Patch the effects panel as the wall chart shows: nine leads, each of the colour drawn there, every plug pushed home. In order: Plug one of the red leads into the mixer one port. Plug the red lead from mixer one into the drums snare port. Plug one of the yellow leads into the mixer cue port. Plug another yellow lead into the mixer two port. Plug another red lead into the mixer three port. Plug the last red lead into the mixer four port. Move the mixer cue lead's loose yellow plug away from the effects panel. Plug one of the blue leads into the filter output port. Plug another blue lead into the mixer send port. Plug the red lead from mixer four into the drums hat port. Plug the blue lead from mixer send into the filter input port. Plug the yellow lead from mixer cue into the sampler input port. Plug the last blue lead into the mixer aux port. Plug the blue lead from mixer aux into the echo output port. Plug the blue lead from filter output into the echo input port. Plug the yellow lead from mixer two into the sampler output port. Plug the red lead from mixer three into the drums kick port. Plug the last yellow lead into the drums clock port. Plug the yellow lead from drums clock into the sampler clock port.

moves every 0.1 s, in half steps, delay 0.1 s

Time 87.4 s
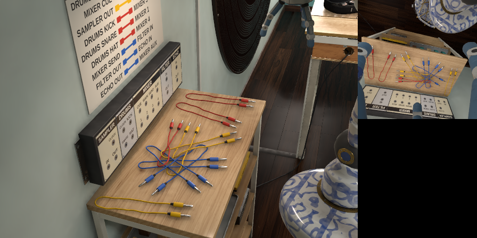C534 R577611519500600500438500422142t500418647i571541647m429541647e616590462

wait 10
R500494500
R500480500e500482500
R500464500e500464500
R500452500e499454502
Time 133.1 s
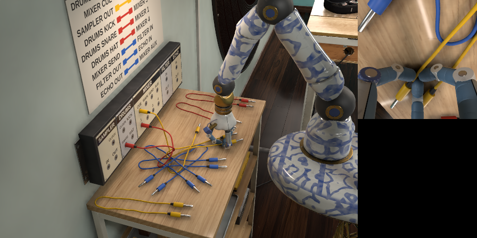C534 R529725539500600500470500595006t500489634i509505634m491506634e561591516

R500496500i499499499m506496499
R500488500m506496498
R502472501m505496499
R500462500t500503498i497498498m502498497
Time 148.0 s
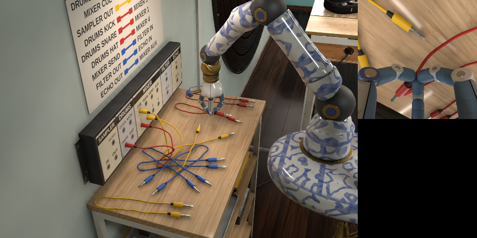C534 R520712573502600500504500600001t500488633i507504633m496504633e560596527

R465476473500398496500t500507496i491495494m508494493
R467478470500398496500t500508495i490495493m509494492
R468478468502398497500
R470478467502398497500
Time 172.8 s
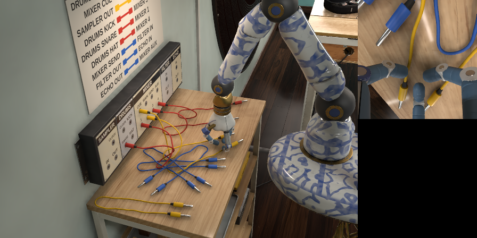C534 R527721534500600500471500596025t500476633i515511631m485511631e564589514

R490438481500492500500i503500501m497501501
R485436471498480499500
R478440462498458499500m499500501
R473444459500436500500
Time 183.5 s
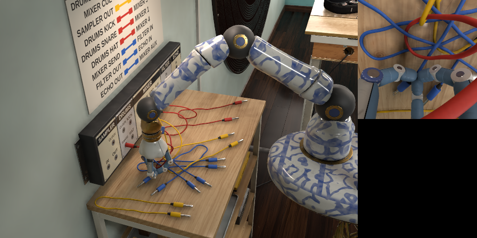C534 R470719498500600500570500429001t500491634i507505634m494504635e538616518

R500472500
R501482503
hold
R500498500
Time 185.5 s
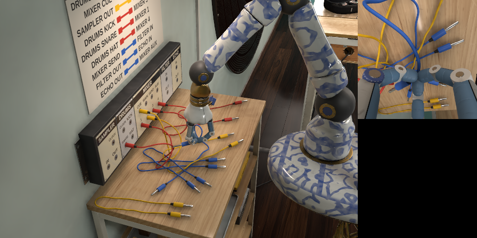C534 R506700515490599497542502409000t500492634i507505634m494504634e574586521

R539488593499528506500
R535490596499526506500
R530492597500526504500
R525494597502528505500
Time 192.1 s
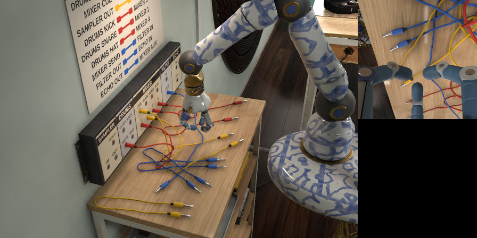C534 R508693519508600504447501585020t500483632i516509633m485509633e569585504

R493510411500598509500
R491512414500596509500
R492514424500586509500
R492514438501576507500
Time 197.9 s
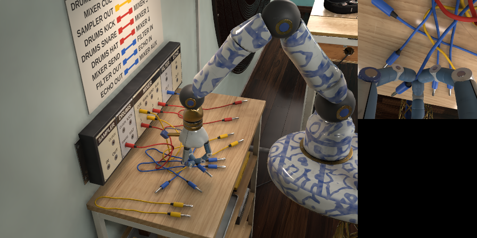C534 R503709498500600500554500584002t500489633i507505633m495504634e561590492

R519460552498404492500t500507496i493496495m507495493
R519466555498398492500m508494493
R517470558498398492500t500507495i492495494m509493492
R517472560500396491500t500508495i491494493m510493492
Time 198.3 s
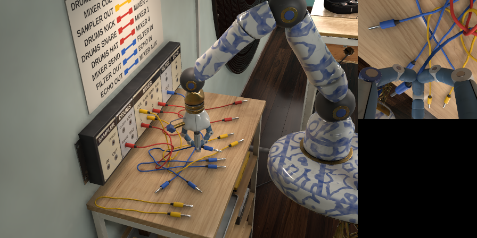C534 R506701508505600500492500600000t500490633i507505632m496504633e566587500

R512474560502396492500
R510474559504396493500
R509474561506396494500
R507474561507396495500
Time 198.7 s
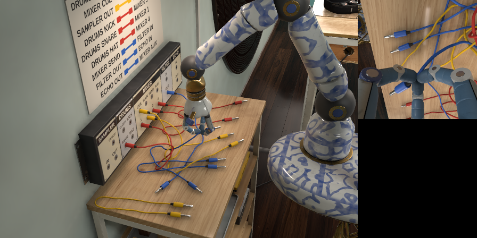C534 R509695521508599506426502568000t500491632i507504632m496503633e569585506

R501476563506396497500
R495476562506396497500
R488478562507396499500
R483480559509396500500
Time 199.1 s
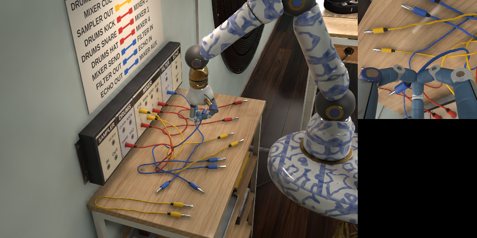C534 R509690534502599515400502500000t500491632i507504632m496503633e574583509

R475480557508396502500
R465484554507396504500
R456490549506400506500
R452494544506408506500
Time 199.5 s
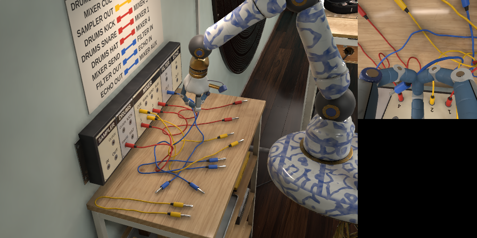C534 R503686546489598517427503432000t500491632i506504632m496503633e577583515

R453498533504426505500
R460502526502446505500
R471504515500470504500
R482504508501488503500
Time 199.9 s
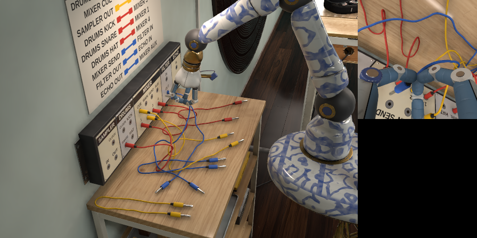C534 R494686553478597510473504404000t500491632i506504632m496503633e575586524

R492502502t500506496i493496494m508495493
Rt500504498i496497497m506496496
Rt500503498m505497496
hold
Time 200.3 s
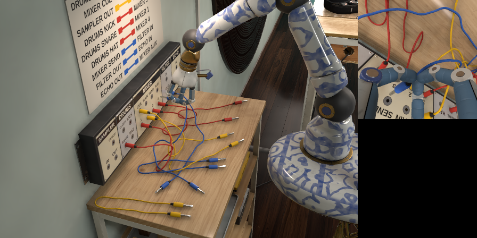C534 R491686554477597509478504403000t500491632i506504632m496503633e574587525

Ri496497497
hold
R497500501
R495500502500498500500
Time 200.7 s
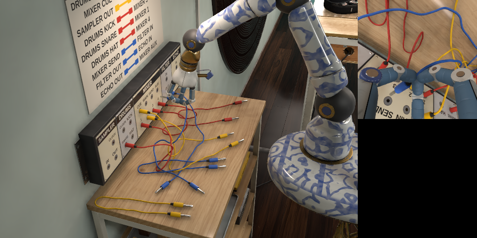C534 R491686554476597509478504403000t500490633i507504632m495503633e574587525

R490500501502496501500
R483500502502494501500
R479500504502494501500
R478500506502494501500
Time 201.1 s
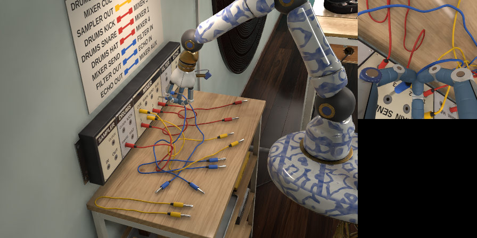C534 R489686554476597509480504402000t500490633i507504632m495503633e572588526

R478500506502496501500
R481500505
R481500505
R482500508
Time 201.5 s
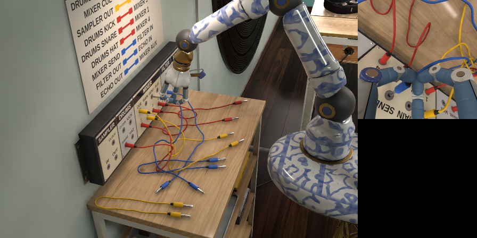C534 R485686555475597509483505402000t500490633i507504632m495503633e569590528

R481498510
R479500509
R477500508
R473498510t500504497i495497496m506496495
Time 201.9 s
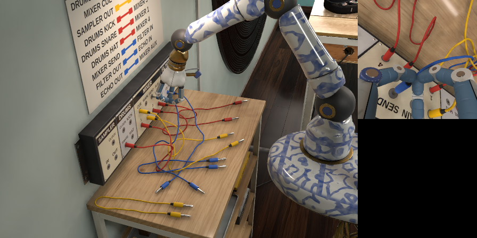C534 R481687557476597509483505402000t500490633i507504632m496504633e567592529

R473500510t500505497m507495494
R473498510t500506497i493495495m507494494
R473500510t500506496i492495494m508493493
R477500508t500507496i491494494
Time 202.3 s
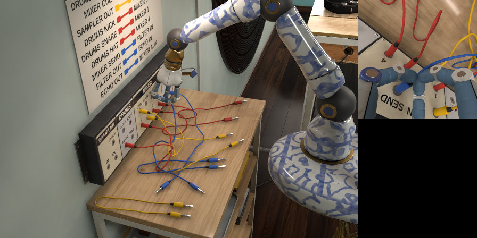C534 R477686558476597509483505402000t500491632i507505632m496505633e564595530

R483498506i491494493m509492492
hold
hold
R491500504
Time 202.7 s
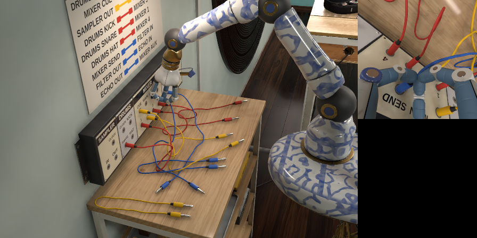C534 R476686559476597509482505402000t500491632i507505632m497505633e563596531

R497500501t500503497i494496495m504494494
R500500500t500497499i501500498m496499498
R500498500t500492501i507503500m489503500
R503490499t500492501i508504501m488504501
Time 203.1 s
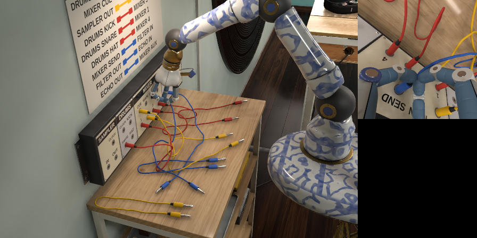C534 R476687559475596509483505402001t500490632i508505631m496505632e563595530

R509484496t500493501i508503502m489504501
R519476495t500498500i506502501m495502500
R529470493501502498500m499501500
R557468498499514497500i500499500m501500500
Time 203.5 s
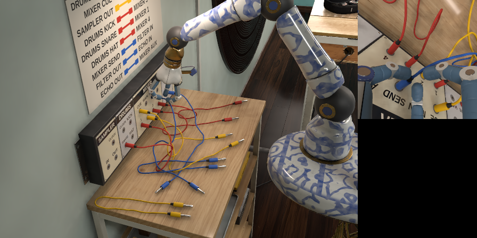C534 R478684558475596509483505402021t500481633i516509633m484509632e566593529

R586472503498530496500i498499500
R603484517496552495500
R604498532495572493500
R600512547493586492500
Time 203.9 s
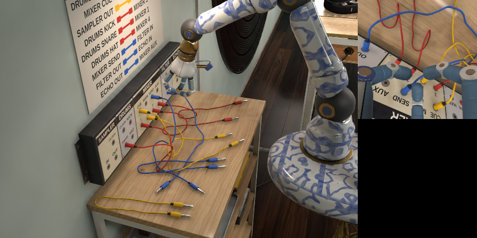C534 R494678559479597513463505407020t500482633i516509633m485509632e576585523

R596518554491594492500
R592522561490598494500
R589524567490598494500
R584526571489598496500
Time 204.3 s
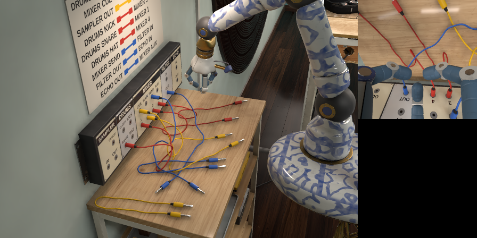C534 R514682570493598516414502448020t500482633i515509633m485509632e580583521

R580528573489598499500
R579530575491598500500
R578530577492596502500
R576532577493596505500
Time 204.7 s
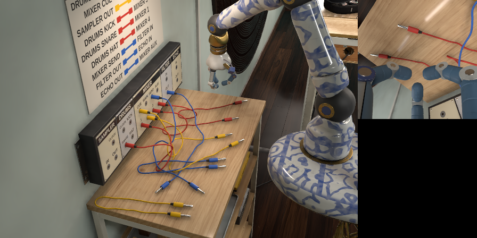C534 R531687585503600509401502516020t500482633i515509633m485509632e578586528

R570534579494596506500
R559534570494588506500
R548530557496574507500
R532524537499552506500
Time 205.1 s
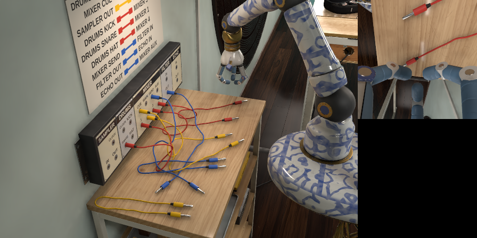C534 R545694601503600501433501574020t500482633i515509633m485509632e577592538

R518516522501532503500
R507510508502516501500
hold
hold
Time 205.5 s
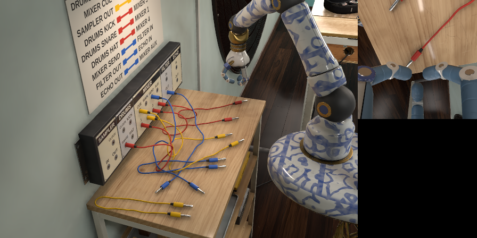C534 R549698606500600500456500590020t500482633i515509633m485509632e576594542

hold
R496512500500500500500
R491528500500502500500
R484550500500504500500
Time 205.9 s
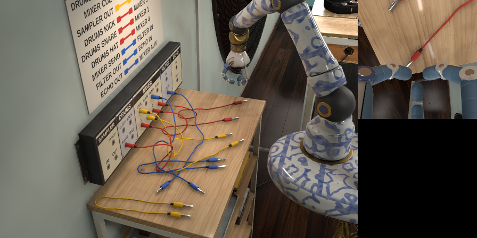C534 R549699606500600500456500590020t500482633i515509633m485509632e576595542

R478568499500506500500
R479578497500506500500
R483576497500506500500
R488566498
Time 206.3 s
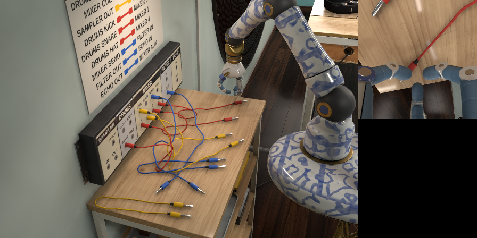C534 R545712606500600500460500592020t500482633i515509633m485509632e571601547

R491554500
R496536500
R498522499
hold
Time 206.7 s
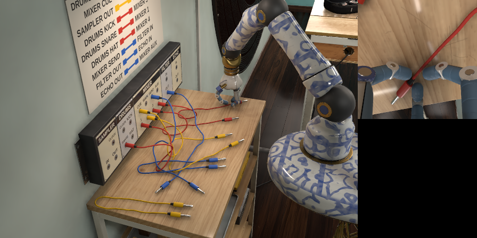C534 R543724606500600499461501592020t500482633i515509633m485509632e567607551

hold
R500502500
hold
Rm501499500
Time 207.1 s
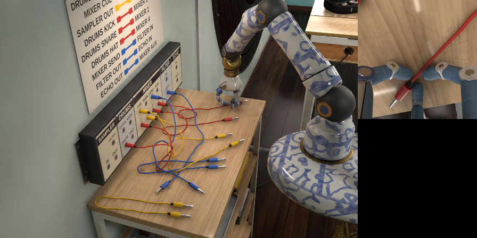C534 R543725606500600500461500592019t500482632i515509632m485509632e567607551

Rt500504500i496498500m504497500
R500504500
Rt500504500i496498500m504498500
Rt500504501i496498501m504498501
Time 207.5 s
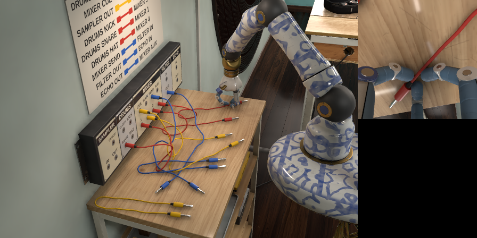C534 R543725606500600500461500592012t500486632i512507632m488507632e567607551

Ri497498501m504498501
Rt500504500i496497500m504498500
Rt500505500i496497500m504497500
R502504501t500505500i495497500m505497500
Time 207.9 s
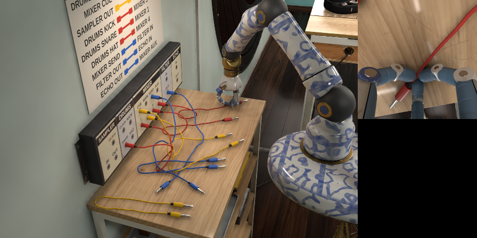C534 R543725606500600500461500592006t500489633i509506633m491506633e567607551

R502500501t500500499i499499500
R500494500m506496499
R500480500m506496498
R501464498t500501499m506496499
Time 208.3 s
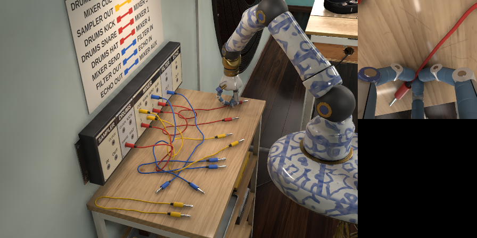C534 R543724606500600500461500592004t500487634i509505634m495504634e567607551

R501462498t500503498i496498497m503497497
R500470500t500506496i493496495m506496494
R500482500t500506497i494497496m505497495
R500492500
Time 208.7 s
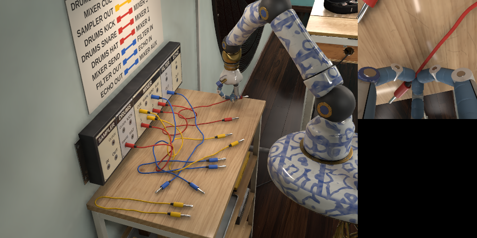C534 R543717606500600500461500592001t500488633i507504632m496503634e569603548

hold
hold
hold
hold
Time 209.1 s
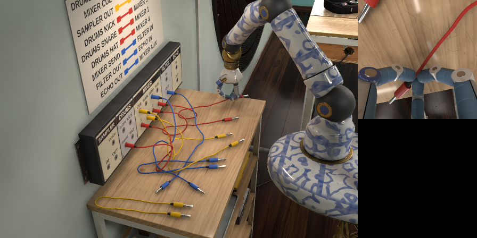C534 R543716606500600500461500592001t500488633i507505633m496503634e569603548

hold
hold
hold
hold
